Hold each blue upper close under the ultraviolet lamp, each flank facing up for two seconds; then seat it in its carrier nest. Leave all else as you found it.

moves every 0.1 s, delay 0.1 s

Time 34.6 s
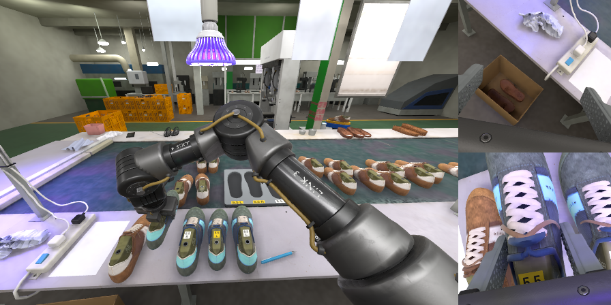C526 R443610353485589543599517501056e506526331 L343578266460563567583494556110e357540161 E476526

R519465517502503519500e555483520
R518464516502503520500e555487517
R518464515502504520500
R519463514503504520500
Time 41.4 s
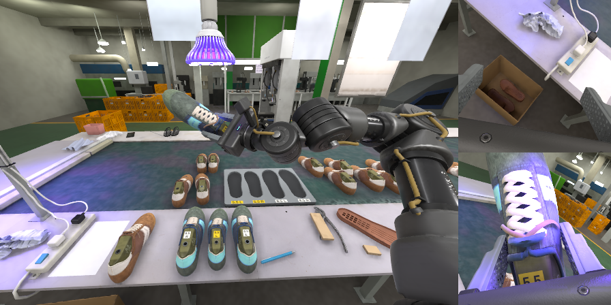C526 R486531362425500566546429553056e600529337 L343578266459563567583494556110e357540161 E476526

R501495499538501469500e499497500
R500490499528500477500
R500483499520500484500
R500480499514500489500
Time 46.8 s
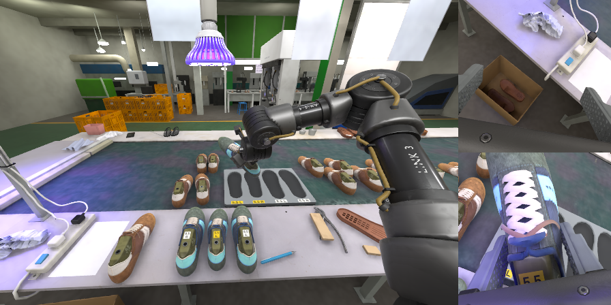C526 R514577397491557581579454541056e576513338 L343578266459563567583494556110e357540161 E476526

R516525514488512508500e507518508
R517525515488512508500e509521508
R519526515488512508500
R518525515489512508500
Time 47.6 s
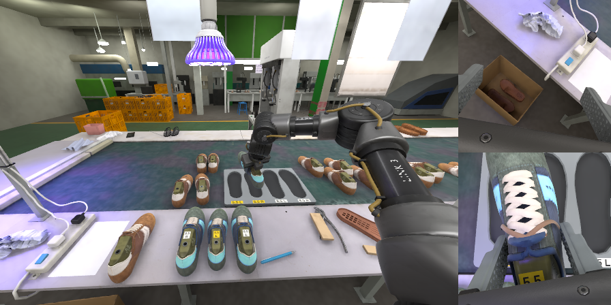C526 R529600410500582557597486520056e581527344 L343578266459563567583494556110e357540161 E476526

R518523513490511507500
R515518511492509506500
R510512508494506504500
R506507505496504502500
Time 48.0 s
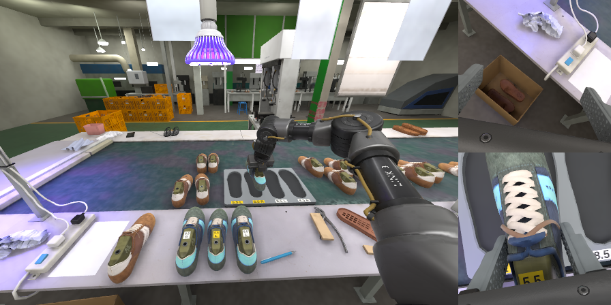C526 R536610416499590544600498506056e581534346 L343577266459563566583494556110e357540160 E476526

hold
R501498500
hold
hold
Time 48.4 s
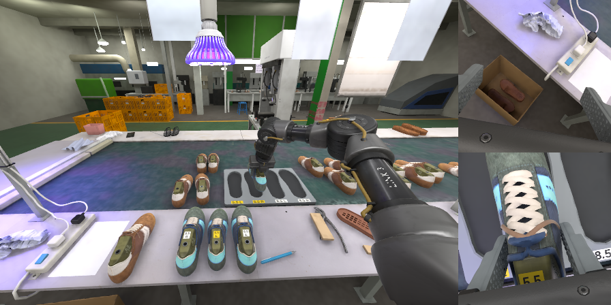C526 R538613418499592540600500503056e580536347 L343578266459563566583494556110e357540160 E476526

hold
R500502503
R500506508
R499514516
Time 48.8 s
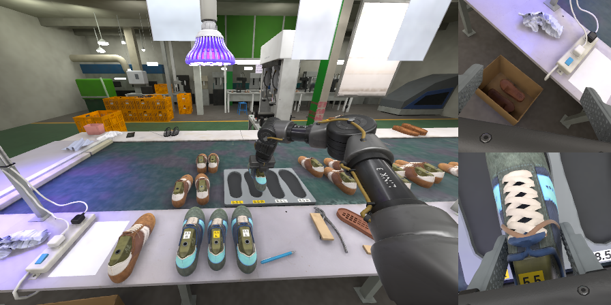C526 R538614419499592540600500503056e580536347 L343578266459563567583494556110e357540161 E476526

R499520524
R499527529
R499529529
R499529524501499500500
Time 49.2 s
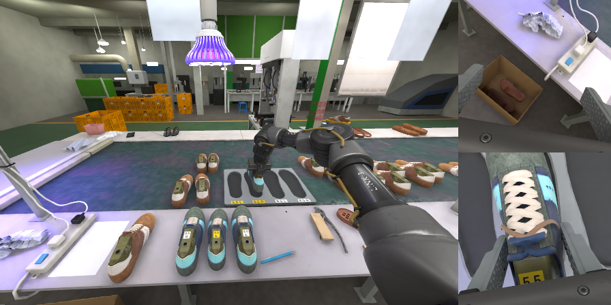C526 R538623429499592540600500503056e572543350 L343578266459563566583494556110e357540160 E476526

R499526517
R500522510
R500519505
R500514502
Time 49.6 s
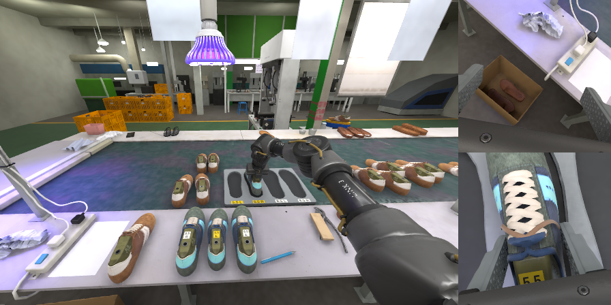C526 R537635435498592540600500504056e563553353 L343578266459563566583494556110e357540160 E476526

R500510500
R500506499
R500504499500500500525
R500501499
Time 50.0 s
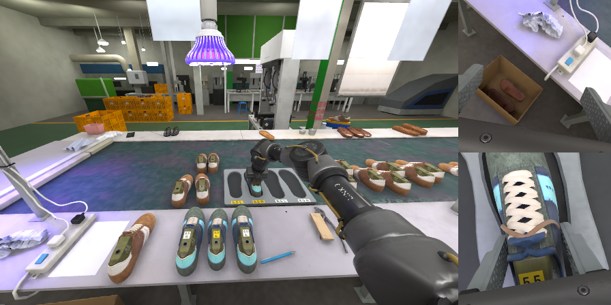C526 R537640436498592540600500504056e562557353 L343578266459563566583494556110e357540160 E476526

hold
hold
hold
R500500500
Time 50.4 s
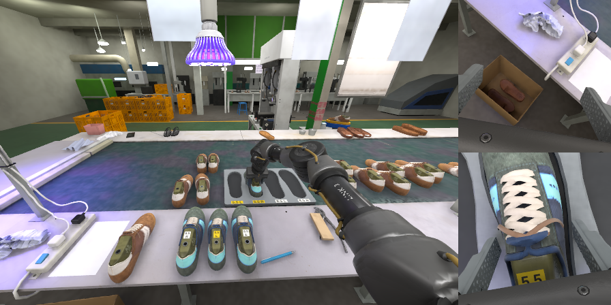C526 R537640436498592540600500504081e561558353 L343578266459563567583494556110e357540161 E476526

hold
hold
R500496500
R500490499
R500480496
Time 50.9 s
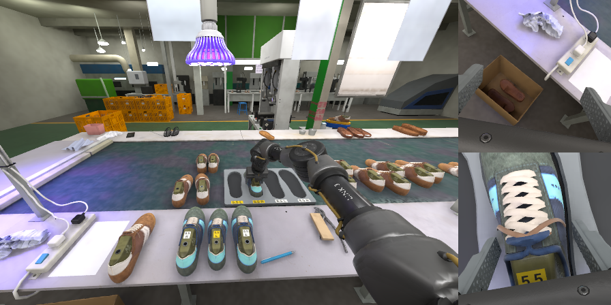C526 R537639436498592540600500504081e561557353 L343578266459563567583494556110e357540161 E476526

R500471491
R500462484e520467495
R499458479
R492459474
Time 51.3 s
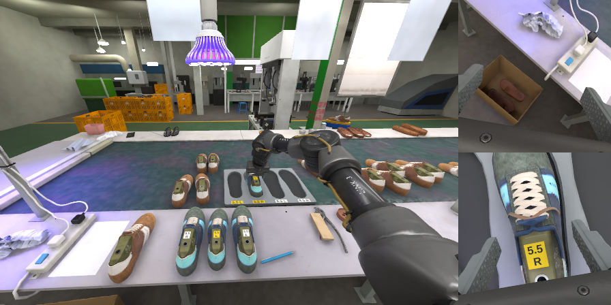C526 R537626431498591541600500504081e567549352 L343578266459563567583494556110e357540161 E476526

R483466470500500500510
R473476468
R465484467
R459490464
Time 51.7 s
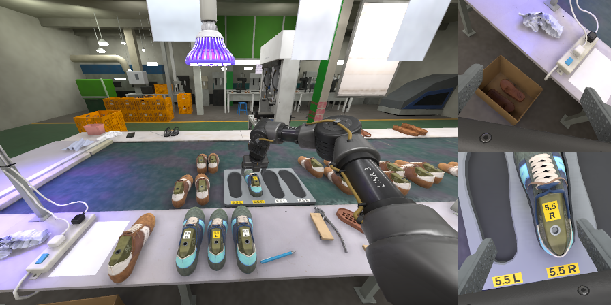C526 R529613419498591541600500504091e573537349 L343578266459563567583494556110e357540161 E476526

R458493462
R458495461e477490500
R458496460e474489499
R460497459e472488498
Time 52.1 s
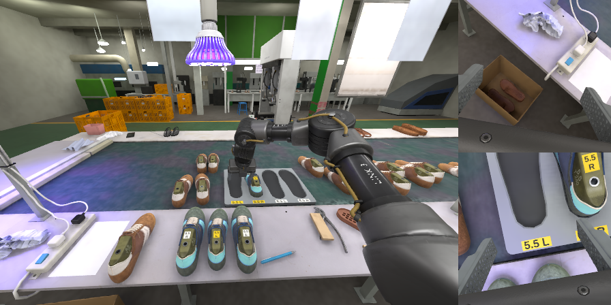C526 R512611404498591541600500503091e566533349 L343578266459563567583494556110e357540161 E476526

R461498459e470485496
R462499457500500500500e467484494
R463499456e464483492
R464500456e462483490
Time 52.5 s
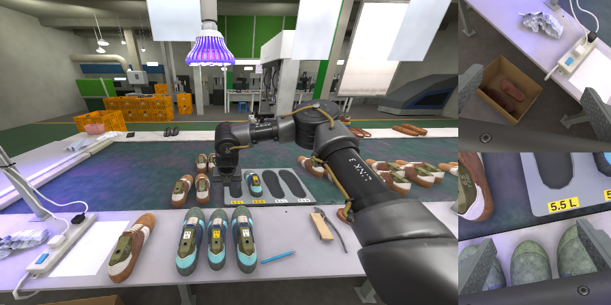C526 R496610387498591542600500503091e554527347 L343578266459563567583494556110e357540161 E476526

R465500456e461486489
R466502455e459487486
R466502454e457486483
R467503454500500500500e457490482
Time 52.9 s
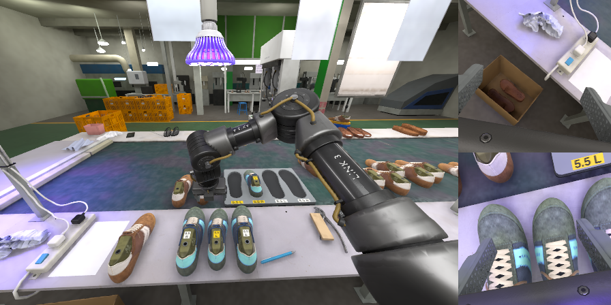C526 R481610368498591542600500503091e538521343 L343578266459563566583494556110e357540161 E476526

R468504454e458494482
R471504459e460491478
R476503465e466490478
R484502474
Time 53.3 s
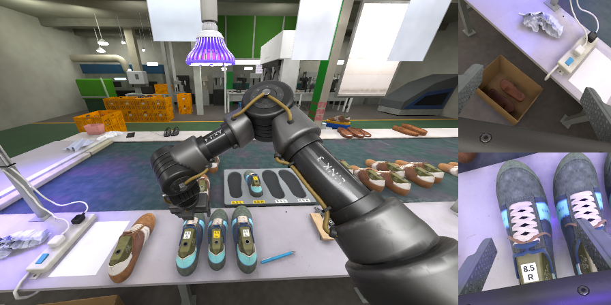C526 R468612351499591542600500503091e521517335 L343578266459563567583494556110e357540161 E476526

R490501484
R496501493
R499501498
hold
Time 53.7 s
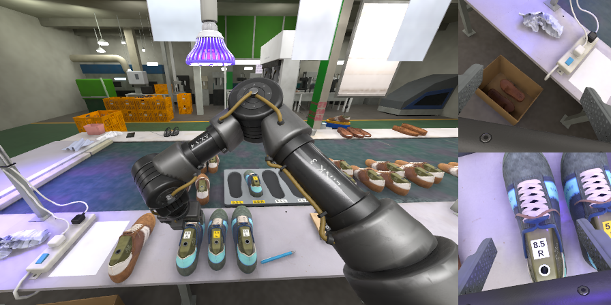C526 R464612345499591542600500503091e514516331 L343578266459563567583494556110e357540161 E476526

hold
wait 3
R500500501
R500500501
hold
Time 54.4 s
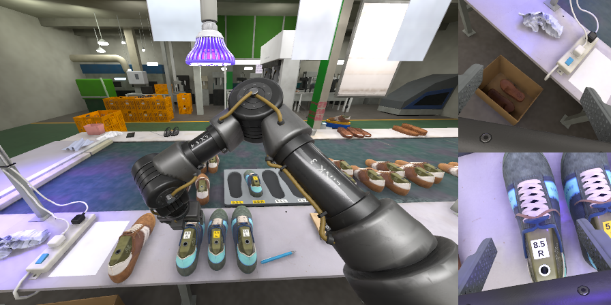C526 R464612345498591542600500503091e514516331 L343578266459563567583494556110e357540161 E476526

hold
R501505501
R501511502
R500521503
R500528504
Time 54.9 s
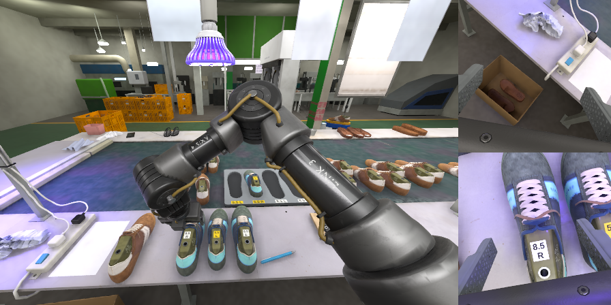C526 R464614345499591542600500503091e513517331 L343578266459563567583494556110e357540161 E476526

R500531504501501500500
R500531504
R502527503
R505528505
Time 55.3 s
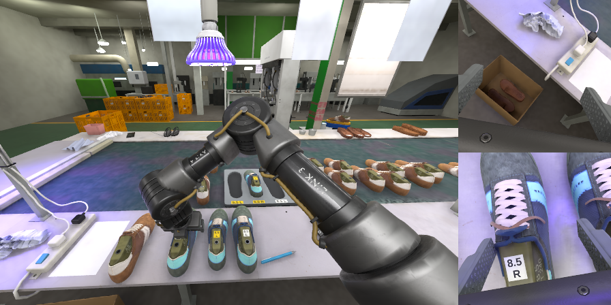C526 R463624347496590543600503503092e512525335 L343578266459563567583494556110e357540161 E476526

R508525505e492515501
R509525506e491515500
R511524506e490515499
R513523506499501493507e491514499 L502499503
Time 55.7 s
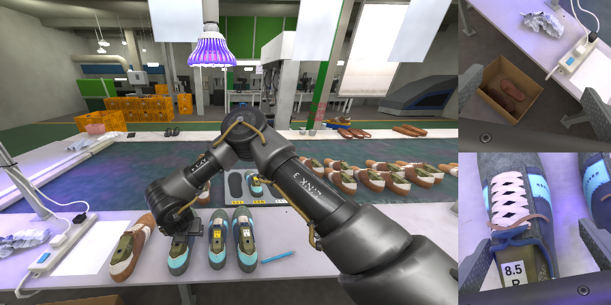C526 R462631348493590543600506503095e511530336 L343578266460563567583494556110e357540162 E476526

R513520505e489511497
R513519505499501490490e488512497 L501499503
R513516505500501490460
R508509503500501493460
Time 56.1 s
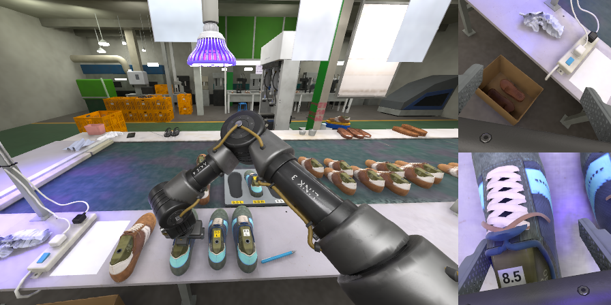C526 R463635348493590542600506504093e511533337 L343578266460563567583494556110e357540162 E476526

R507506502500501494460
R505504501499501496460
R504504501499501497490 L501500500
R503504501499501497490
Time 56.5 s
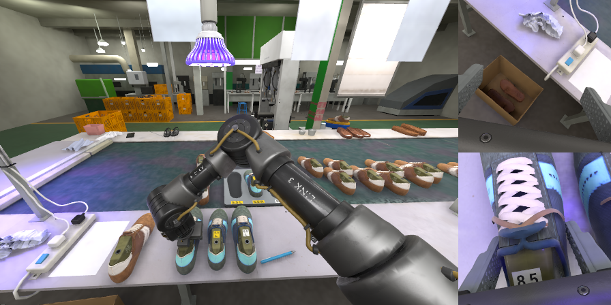C526 R463637349496590543600503503067e509534337 L343578266459563567583494556110e357540161 E476526

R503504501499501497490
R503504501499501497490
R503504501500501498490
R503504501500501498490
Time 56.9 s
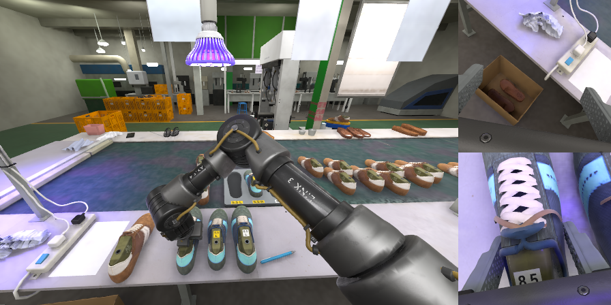C526 R463637348497590542600502503063e508534336 L343578265459563567583494556110e357540161 E476526

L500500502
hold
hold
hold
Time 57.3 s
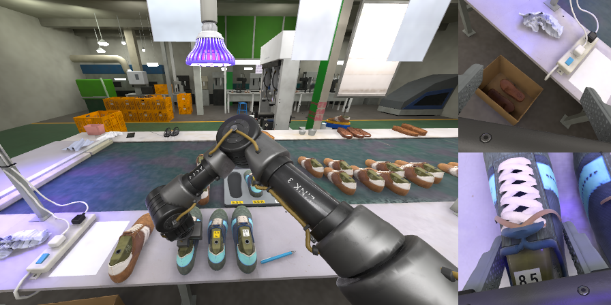C526 R463637348497590543600502503061e508534336 L343578266459563567583494556110e357540161 E476526

R503498501
R503491501
R502477501
R500465501500500501500
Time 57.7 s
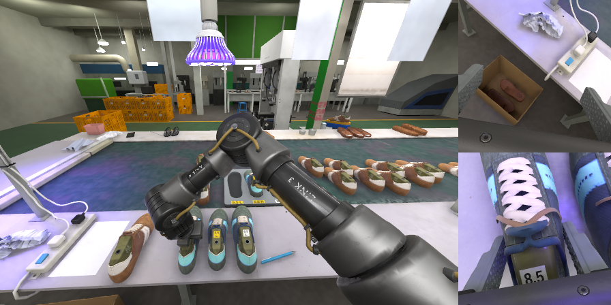C526 R464635348499591542600500503061e508533335 L343578266459563567583494556110e357540160 E476526

R501454503501500503500
R504449507501501506500e526464498
R506451514502502510500e536467502
R507455519503502514500e544474507
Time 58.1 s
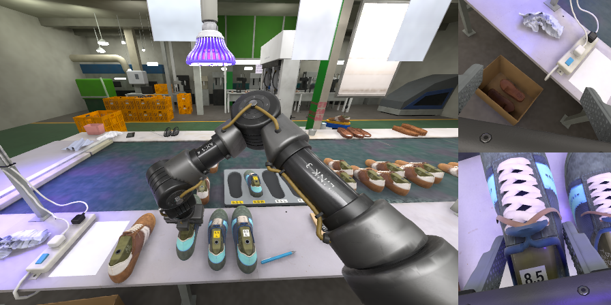C526 R465617351494591542600506502061e516522335 L343578266460563567583494556110e357540161 E476526

R509458522503503517500e551481510
R510458523503503519500e556485510
R510459521503503519500e556489508
R510458519503503519500e555492505
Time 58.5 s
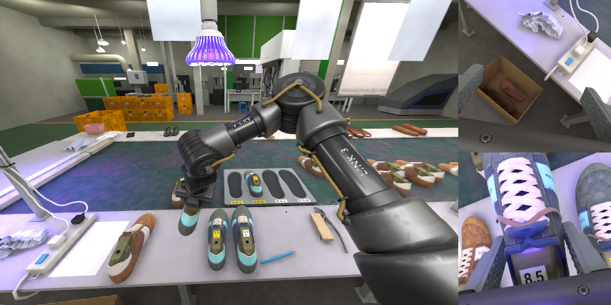C526 R469600359474585546595530499061e536513338 L343578266460563567583494556110e357540160 E476526

R510458517503503520500e555496503
R509458515503503520500e553498501
R509459513503503520500e549501499
R510458511503503520500e547503497
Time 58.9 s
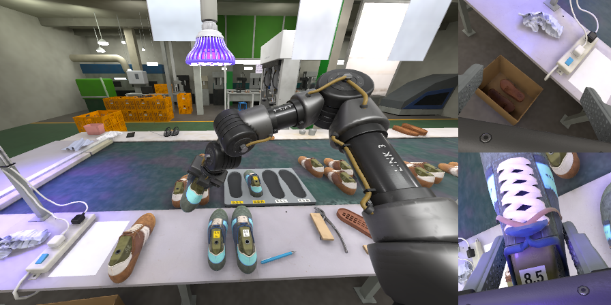C526 R472584366454573550583555496062e559511340 L343578266460563567583494556110e357540161 E476526

R510457508503503520500e545505496
R510456506503503520500e541506495
R509457503503503519500e537506494
R509457502503503520500e535508493
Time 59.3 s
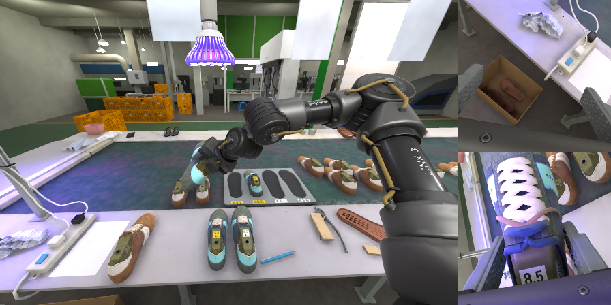C526 R476567370438556555565576495062e577513338 L343578266459563567583494556110e357540161 E476526

R509457499502503520500e533508493
R510456497503503520500e530508493
R510456494503503520500e526507493
R510457492503503520500e523506492
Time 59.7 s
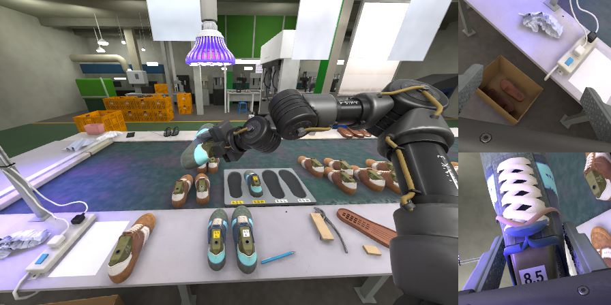C526 R480550370428535560541591496062e591516335 L343578266459563566583494556110e357540160 E476526

R510455490503503520500e520504492
R510457489503503519500e517503492
R509460488503502518500e513501493
R507466488503502515500
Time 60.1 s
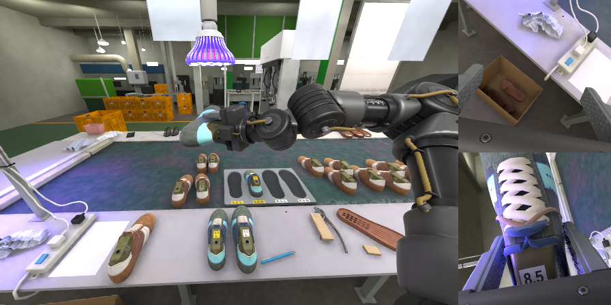C526 R484532366424513564515599498062e599518332 L343578266459563567583494556110e357540161 E476526

R505475491502502511500
R503484494501501507500
R501492497501500504500
R501496498
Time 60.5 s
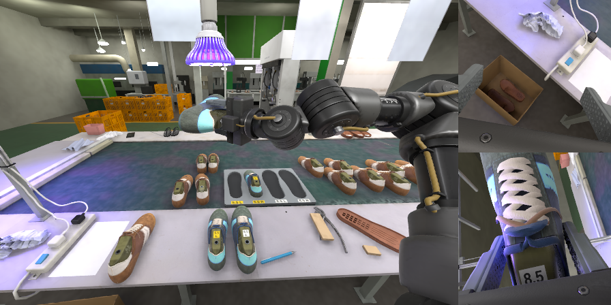C526 R486524363425501566501600499062e602517330 L343578266459563567583494556110e357540161 E476526

R501498499
hold
hold
hold
hold
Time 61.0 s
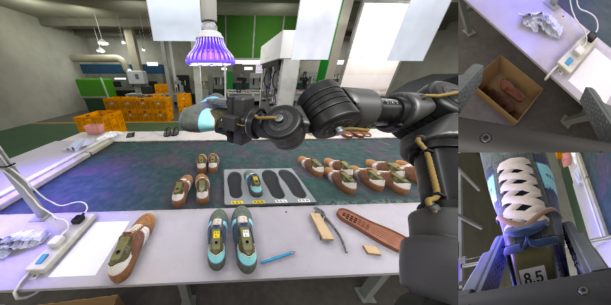C526 R486524363425501566500600499062e602517330 L343578266459563567583494556110e357540161 E476526

R499498498
hold
hold
hold
R501498499501500501500
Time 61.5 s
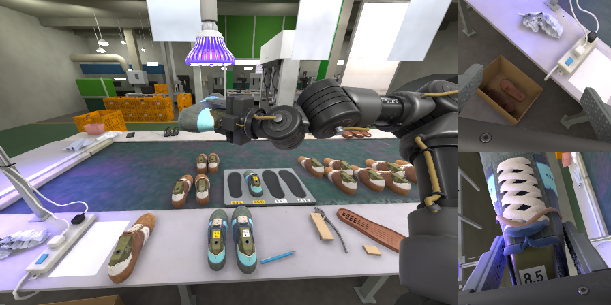C526 R486524362425501566500600499062e602517330 L343578266459563567583494556110e357540161 E476526

hold
hold
hold
hold
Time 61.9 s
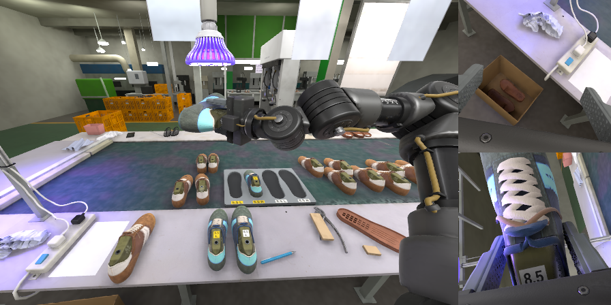C526 R486524362425500566500600500062e602517330 L343578266459563566583494556110e357540161 E476526

hold
hold
hold
hold
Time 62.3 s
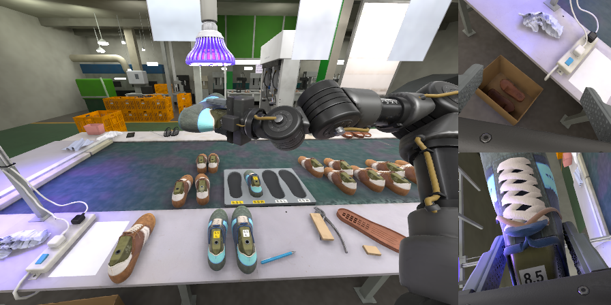C526 R486524362425500566500600500062e602517330 L343578266459563567583494556110e357540161 E476526

hold
hold
hold
hold
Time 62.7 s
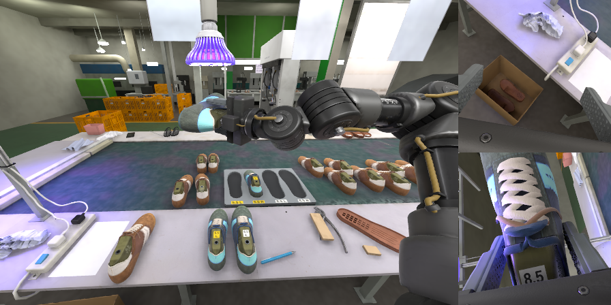C526 R486524362425500566500600500062e602517330 L343578266459563567583494556110e357540161 E476526

hold
hold
hold
hold
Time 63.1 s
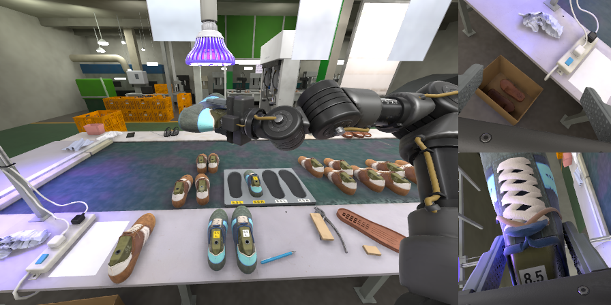C526 R486524362425500566500600500062e602517330 L343578266459563567583494556110e357540161 E476526

hold
hold
R500499499502500500500
R500507499505500497500
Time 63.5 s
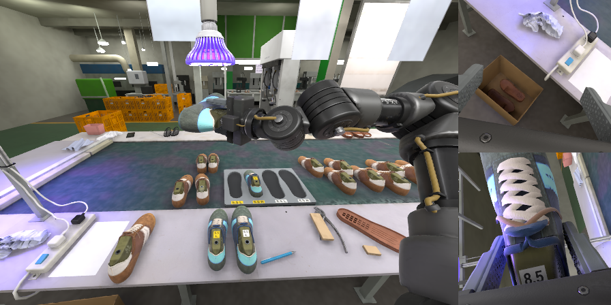C526 R486524362425500566500600500062e602517330 L343578266459563567583494556110e357540161 E476526

R500516499508500495500
R500522499511500492500
R501524500515500488500
R501515499523500480500
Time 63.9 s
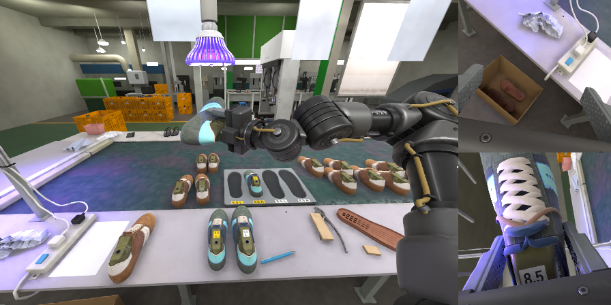C526 R486531362425499566510599512062e602522333 L343578266459563567583494556110e357540161 E476526

R500507499532501473500e499504502
R500500498538501468500e498499500
R499500498541501465500
R500499499542500464500
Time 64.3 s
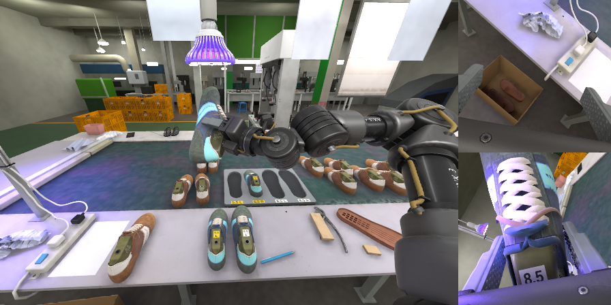C526 R486534362425500566546572553062e602525334 L343577266459563566583494556110e357540161 E476526

R501501500542500464500
R502500501542501465500e500504502
R501499499541501466500
R499497498542501465500
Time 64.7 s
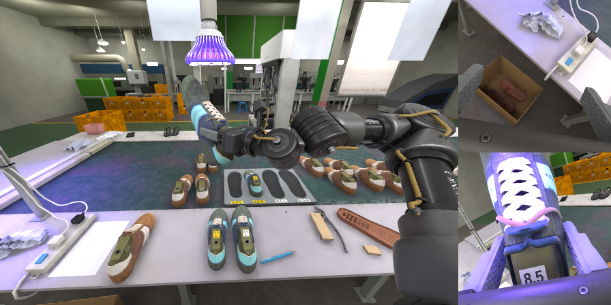C526 R486535363425500566566501575062e602528335 L343578266459563566583494556110e357540160 E476526

R499496499542501464500e499500501
R500496500542501465500
R501496500542500465500
R501496499541500467500e500503501
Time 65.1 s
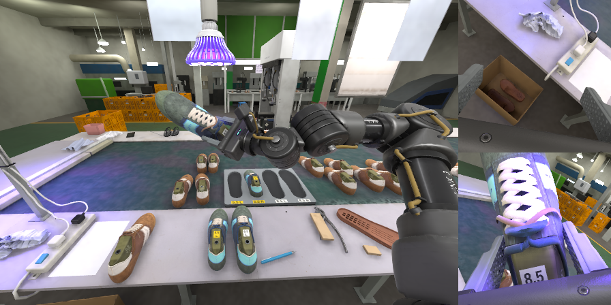C526 R486535362425500566546429553061e601528336 L343578266459563567583494556110e357540161 E476526

R501494499537501470500
R500485498529501477500
R499476498520500484500
R500472499513500490500
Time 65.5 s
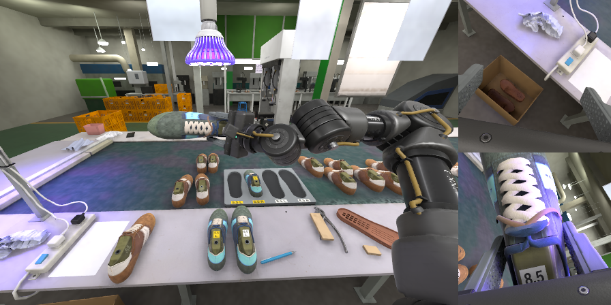C526 R486531362425500566510401512061e600527336 L343578266459563566583494556110e357540160 E476526

R501475499509500494500
R501483499506500497500
hold
hold
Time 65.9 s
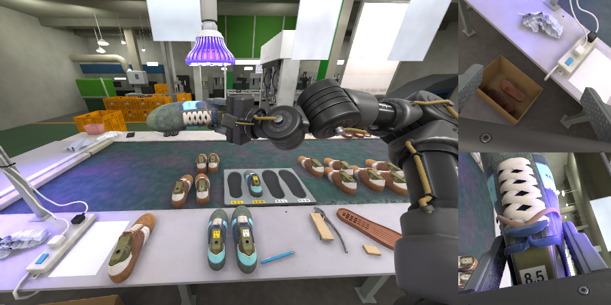C526 R486523362425500566501400500061e600522334 L343578266459563567583494556110e357540161 E476526

hold
hold
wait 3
R501498499501500500500
hold
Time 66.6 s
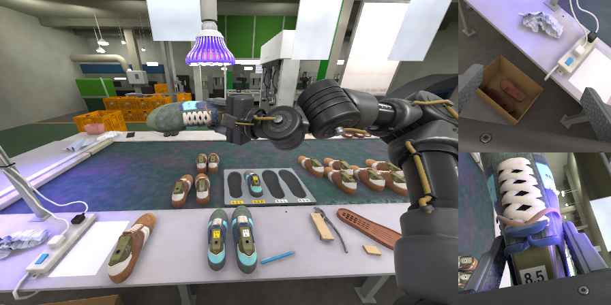C526 R486524362425500566501400500061e600522334 L343578266459563567583494556110e357540161 E476526

hold
R500498499
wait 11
R503500501499501502500
R506503503497503503500
